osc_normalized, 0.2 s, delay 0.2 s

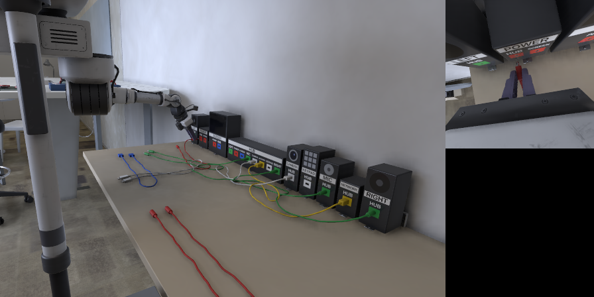R 786 444 55, 52 0 -85, 0 -100 0, 11. Base. Camera 120 -846 380, 53 81 -25, 84 -54 4

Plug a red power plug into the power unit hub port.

[0.027, -0.002, 0.000, 0.000, 0.000, 0.000, 1.00, 0.000, 0.000, 0.000]
